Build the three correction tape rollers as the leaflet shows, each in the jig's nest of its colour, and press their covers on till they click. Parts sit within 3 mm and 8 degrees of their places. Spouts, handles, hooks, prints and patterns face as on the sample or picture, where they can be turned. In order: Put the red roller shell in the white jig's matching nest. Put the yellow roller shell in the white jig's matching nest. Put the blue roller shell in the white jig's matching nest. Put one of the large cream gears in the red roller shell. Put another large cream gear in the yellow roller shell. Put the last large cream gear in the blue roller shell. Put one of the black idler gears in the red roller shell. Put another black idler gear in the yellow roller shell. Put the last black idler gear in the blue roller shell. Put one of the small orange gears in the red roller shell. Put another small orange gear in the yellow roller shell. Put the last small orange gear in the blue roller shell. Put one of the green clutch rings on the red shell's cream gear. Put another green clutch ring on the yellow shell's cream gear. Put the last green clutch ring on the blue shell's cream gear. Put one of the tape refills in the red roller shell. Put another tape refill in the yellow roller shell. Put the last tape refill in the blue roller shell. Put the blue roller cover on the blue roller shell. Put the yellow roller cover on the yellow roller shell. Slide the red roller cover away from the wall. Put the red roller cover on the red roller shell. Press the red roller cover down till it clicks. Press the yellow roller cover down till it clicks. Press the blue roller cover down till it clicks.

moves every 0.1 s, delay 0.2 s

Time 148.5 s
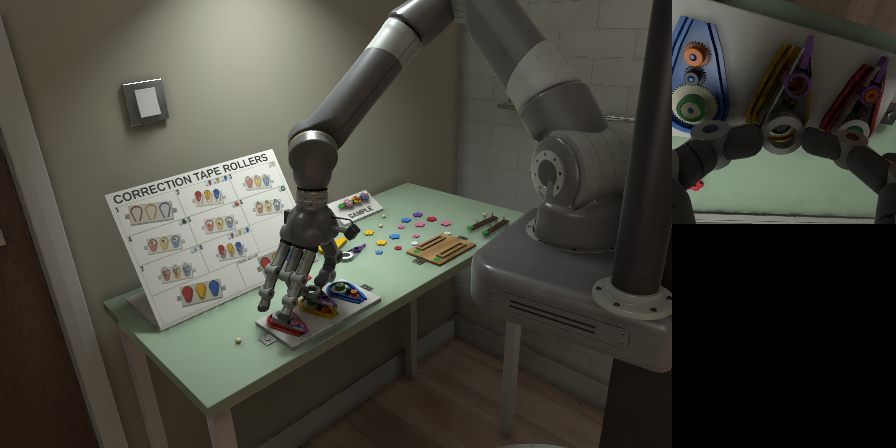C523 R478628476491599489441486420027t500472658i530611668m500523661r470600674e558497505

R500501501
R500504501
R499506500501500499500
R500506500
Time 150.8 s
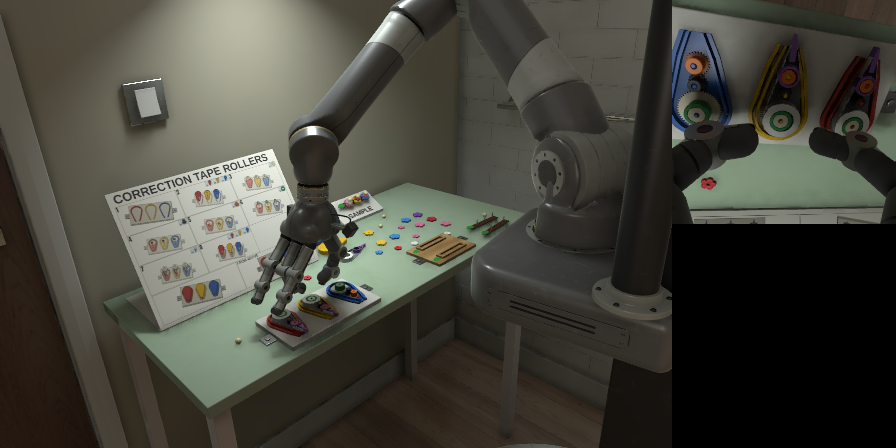C523 R480623475490599492427487433038t500468658i530617664m500530661r470617664e562489499

R542491498499534499500r500503497
R542498508499535499500i500503497r500505496
R538499520500535499500
R527500533500534499500i500501499e515490482
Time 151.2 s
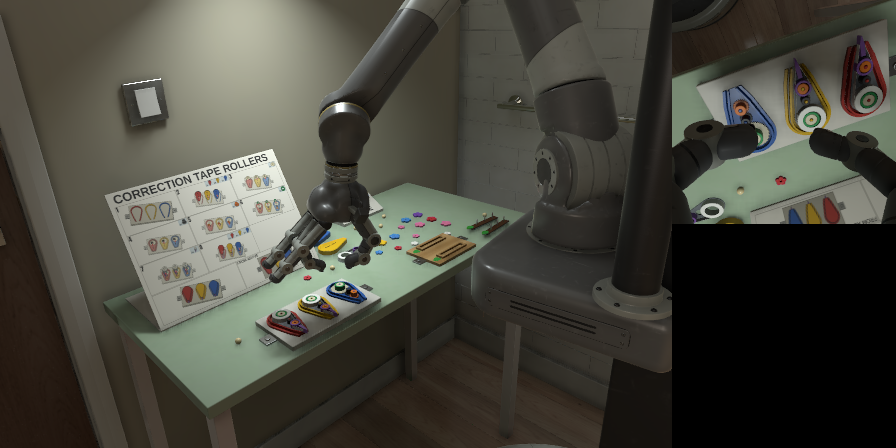C523 R496615474487599498404487477038t500468658i530623658m500530660r470622659e575475481

R514500542499534499500
R503501546499534499500
R497500546500534499500
R491499545500534499500
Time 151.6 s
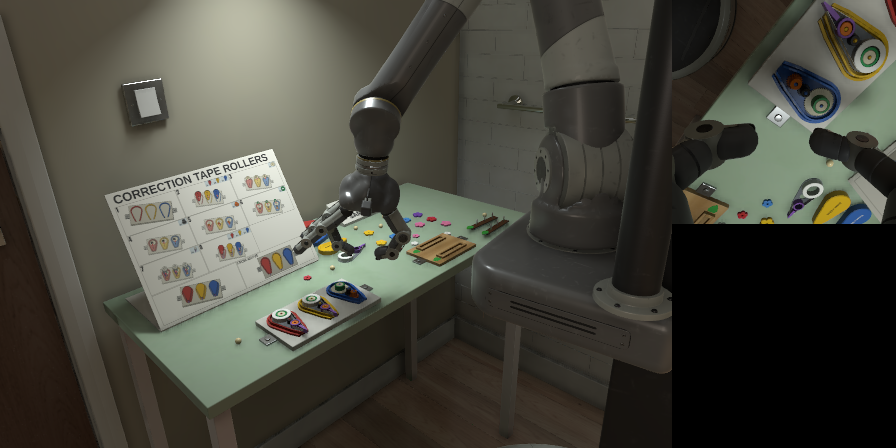C523 R506615490488599503405488530038t500468658i530625657m500530660r470624657e578473477

R487500546500535499500
R485502545501534499500
R483505543501534500500e480514520
R483513540501534500500e477518523
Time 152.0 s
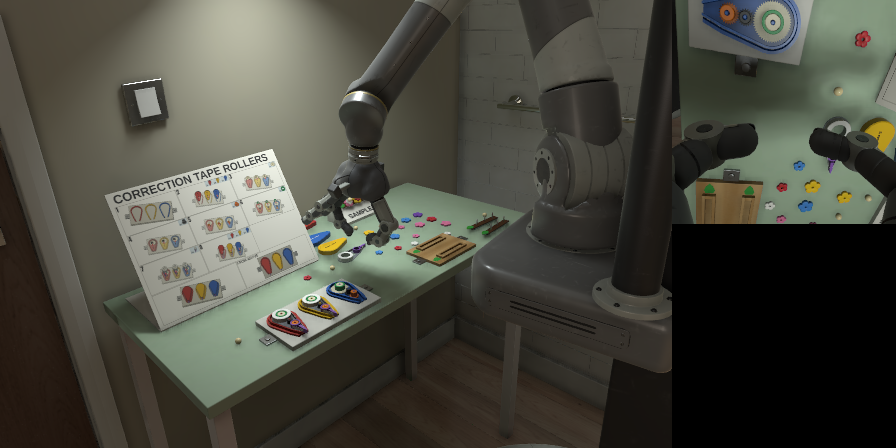C523 R503615507492599507429489569038t500468658i530625657m500530660r470625657e574475481

R486521536501533500500
R489526524501529500500
R493527514501523500500
R497525507501516500500
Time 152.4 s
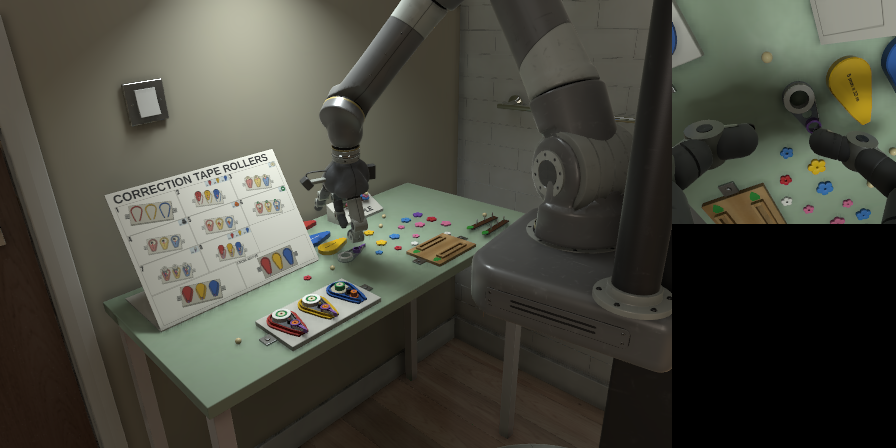C523 R496622527498599510479490597038t500468658i530625657m500530660r470625657e562485493

R498520502501509500500
R499511500501504500500
hold
hold
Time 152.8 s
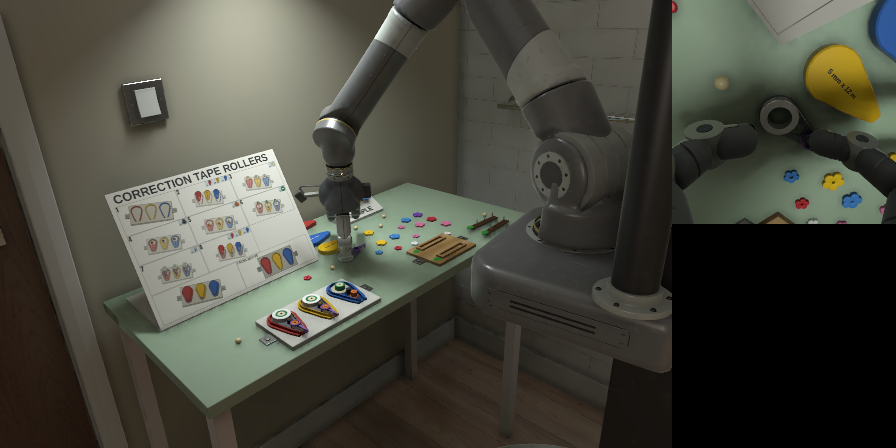C523 R495632529500599510500490599038t500468658i530625657m500530660r470625657e555490496

hold
R500505499500499501500
R500511499500498501500
R500511500
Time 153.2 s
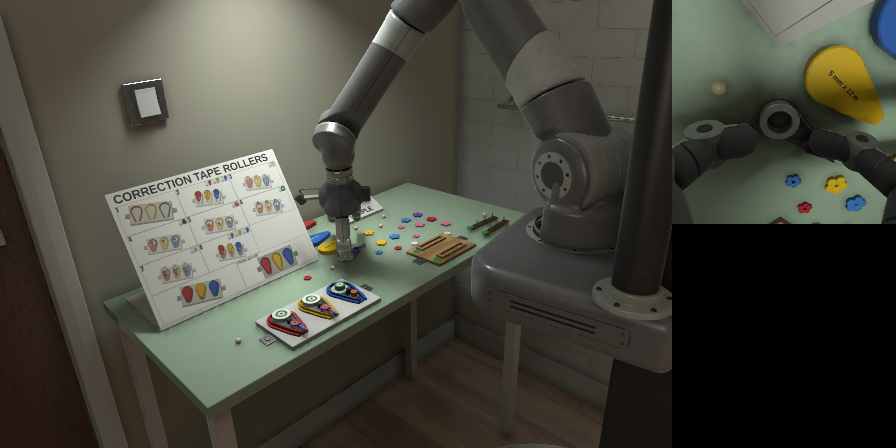C523 R495632530500599511501489599038t500468658i530625657m500530660r470625657e555490496

R500508500
R500505500
R500503500
hold
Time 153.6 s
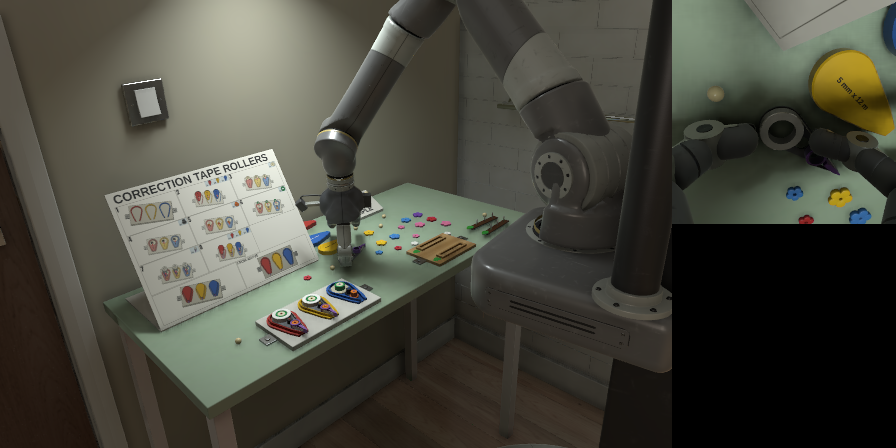C523 R495637529499599511499489599038t500468658i530625657m500530660r470625657e553492497

hold
Rt500504500m500496500
Rt500505500m500495500
Rt500505500m500495500
Rm500495500
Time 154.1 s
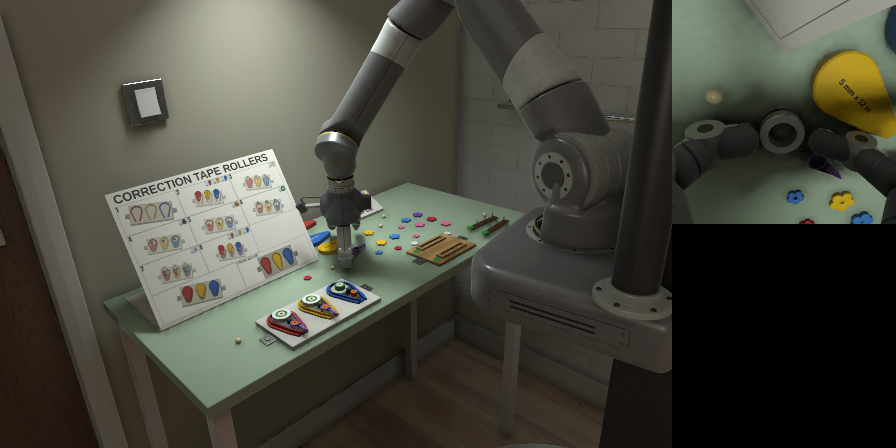C523 R495637529499599511499489599033t500471658i530625657m500527660r470625657e553492497

Rt500503500m500495500
Rt500499500m500500501
Rt500499499i500498501m500497498r500499501
R500501500t500501498i500494505m500495497r500494505
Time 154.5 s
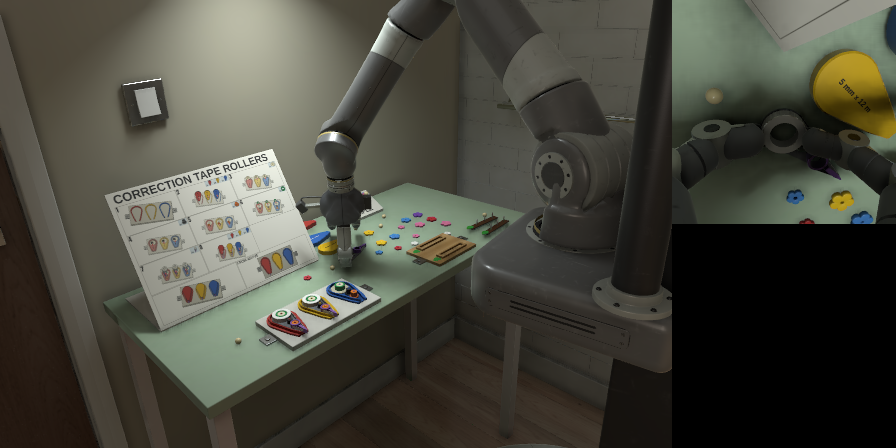C523 R495637529499599511499489599028t500473658i530625657m500524661r470625657e553492497

Rt500501499i500493506r500493506
Rt500503499i500492506m500495498r500493506
R500499499i500492506r500492506
R500494499i500492506r500492506
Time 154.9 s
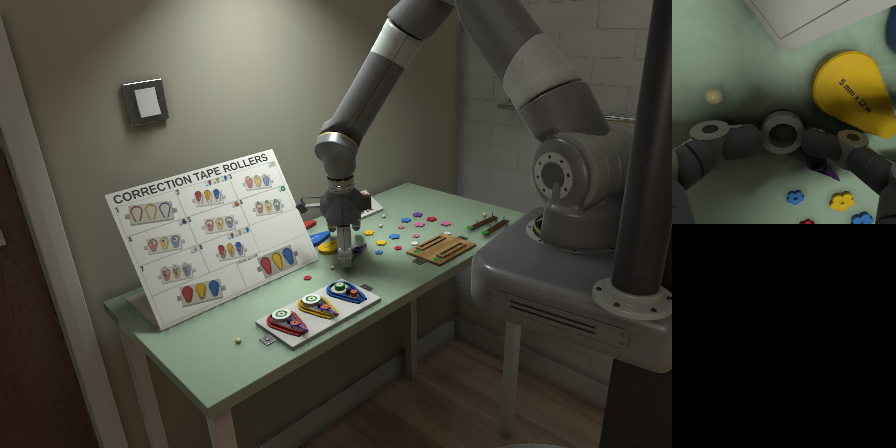C523 R495637529499599511499489599028t500472657i530618663m500523660r470619662e553492497

R500488500500502500500i500492505r500493505
R499483499500509500500t500503499i500492505r500493505
R496481497500516500500i500492505e502492491
R490480492500525499500i500493504e496493488
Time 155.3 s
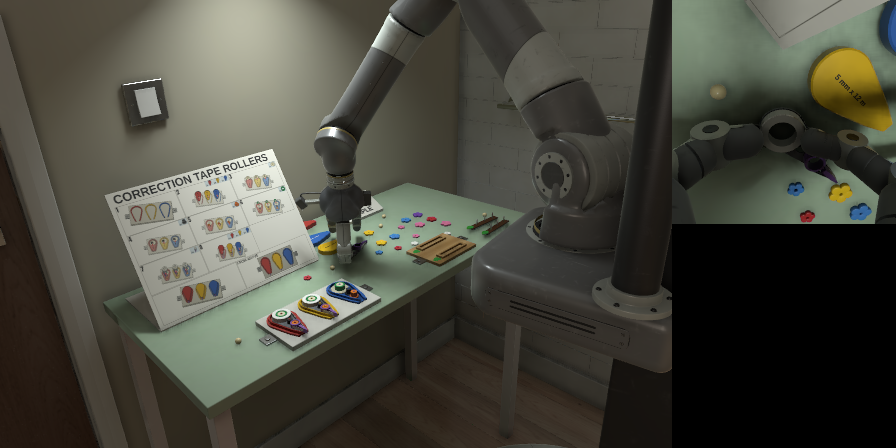C523 R495633529500599511505489599027t500472657i530608669m500523660r470610669e554489495

R484480487500531500500
R480488478500534500500
R480496472500535500500
R489500468500536500500
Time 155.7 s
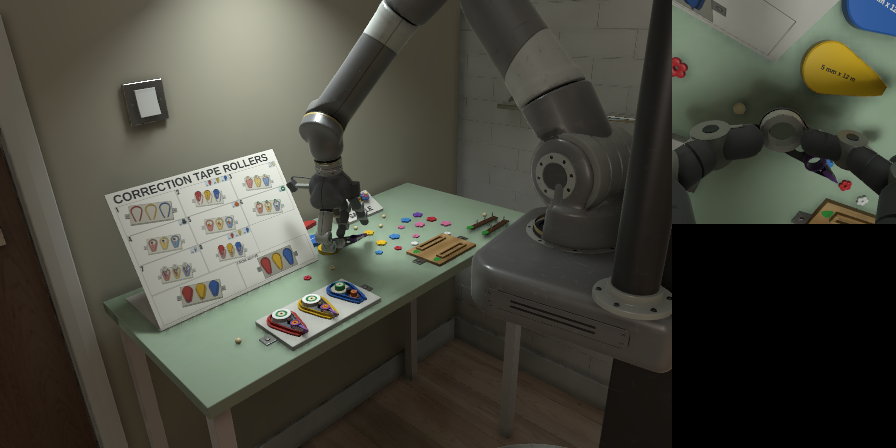C523 R489625523504599510547489587027t500472658i530601673m500523660r470607671e550487488

R500500465500536500500
R507499464500535500500
R509500465500535500500e499492483
R510501465500536500500
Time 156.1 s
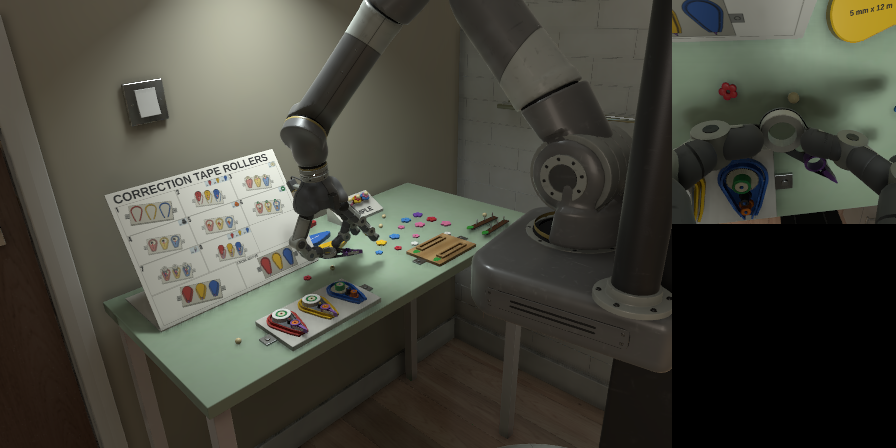C523 R487625508509599506586489550027t500472658i530601673m500523660r470607671e545485479

R510501467499534500500
R508502471499529500500
R507504478500523499500
R505506484500515499500
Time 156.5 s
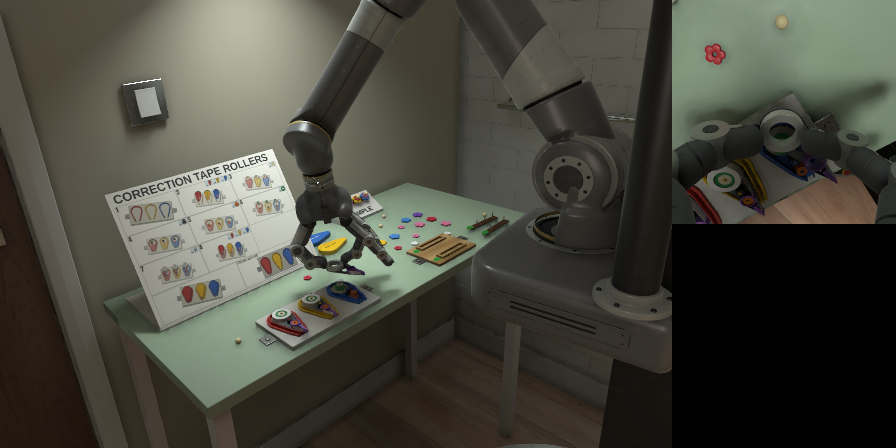C523 R491626494510599501599490502027t500472658i530601673m500523660r470607671e544481472

R503507489499508500500
R502505495
hold
hold
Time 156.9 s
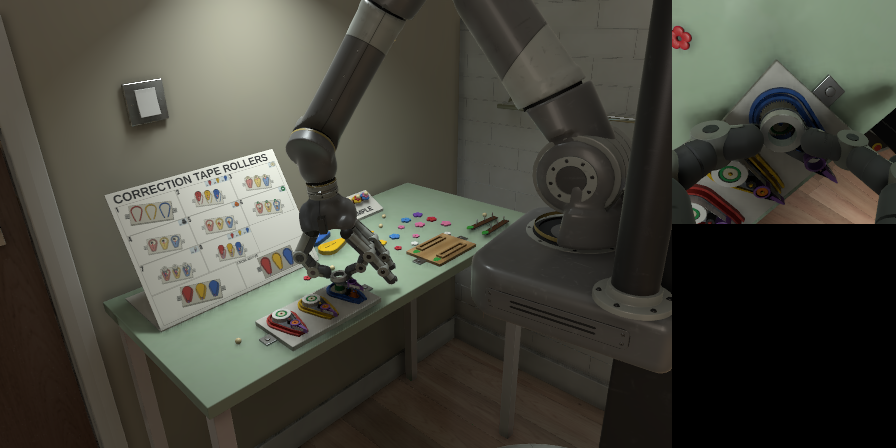C523 R492628489510599499598489486027t500472658i530601673m500523660r470607671e543481471

hold
R500502499500498502500
R500503499501496504500
R500503499501496505500
R500502500500497504500e501498496
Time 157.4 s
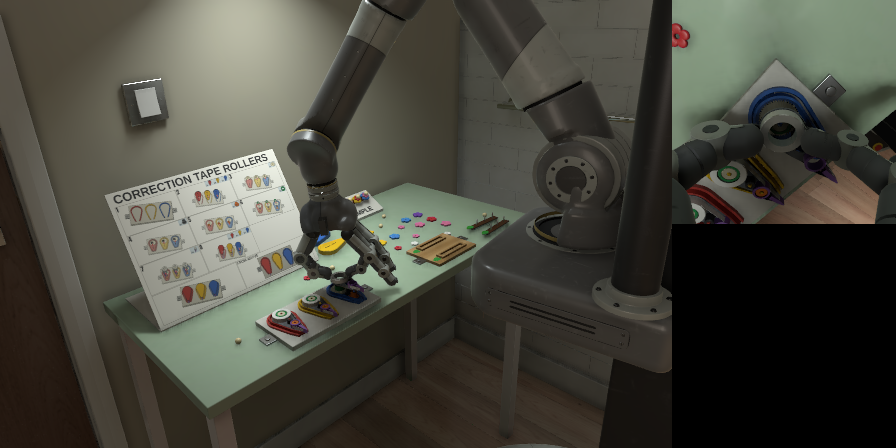C523 R492629488509600499599491489027t500472658i530601673m500523660r470607671e544481470

R500503501
R499504500
R500506500
R500506500
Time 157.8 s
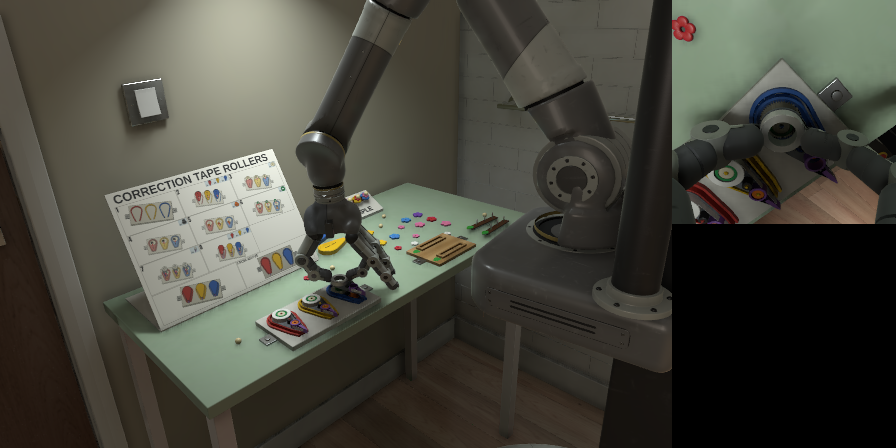C523 R492630488504600500600496492027t500472658i530601673m500523660r470607671e543481470

R500506500
R500505500
hold
hold
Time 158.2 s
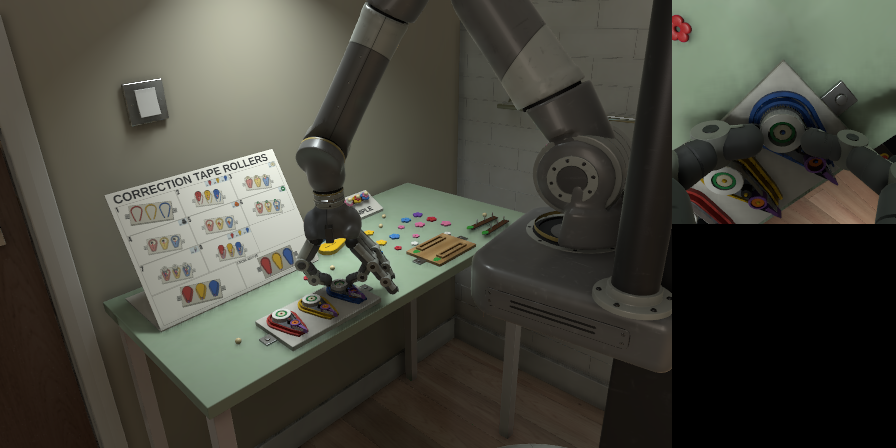C523 R492633488504600500600496492027t500472658i530601673m500523660r470607671e542482471

hold
hold
hold
hold
